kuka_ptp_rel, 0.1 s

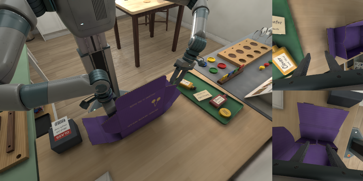R joints 66 35 -89 112 -113 86 -13, 508 -137 85, 0 0 -100, -100 -1 0, 65. L joints 61 63 -88 109 -90 54 -141, 498 278 74, 0 -43 -90, 0 -90 43, 56. Torso joints 816. Base. Camera 877 -192 674, -58 32 -75, 53 85 -5

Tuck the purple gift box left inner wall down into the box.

R: GRIP(66.0)
L: PTP_REL {A1 1.15, A2 -2.17, A3 0.17, A4 1.76, A5 -1.99, A6 2.03, A7 4.80}
L: GRIP(55.6)
